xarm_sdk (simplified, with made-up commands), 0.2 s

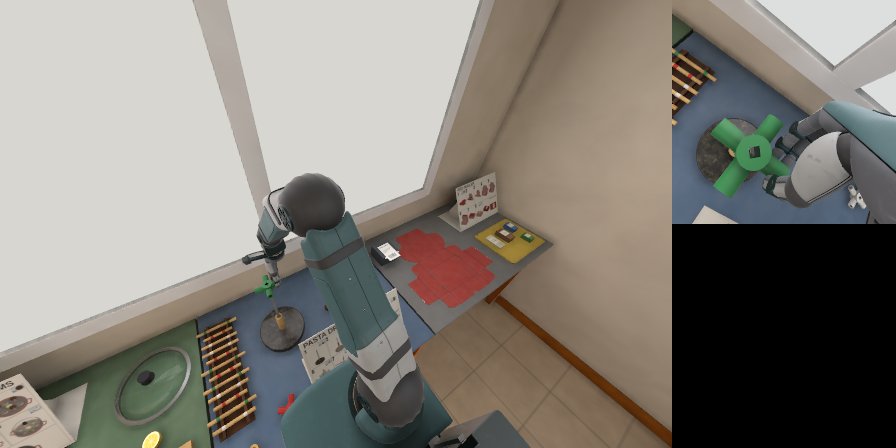R 520 103 357, -47 8 -88, 88 -6 -47, 15, tips 15 31 124, 24 61 125, 7 60 125. Base. Camera 14 134 1054, 65 -35 -67, -48 -88 0
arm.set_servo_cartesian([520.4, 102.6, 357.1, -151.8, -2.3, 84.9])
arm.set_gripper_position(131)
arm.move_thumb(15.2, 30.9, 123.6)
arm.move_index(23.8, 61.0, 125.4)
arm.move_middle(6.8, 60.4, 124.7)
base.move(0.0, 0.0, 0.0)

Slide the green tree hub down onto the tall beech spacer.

arm.set_servo_cartesian([521.4, 103.8, 357.2, -152.0, -2.3, 84.8])
arm.set_gripper_position(5)
arm.move_thumb(16.3, 44.9, 119.8)
arm.move_index(22.5, 53.0, 122.9)
arm.move_middle(6.3, 54.2, 122.0)
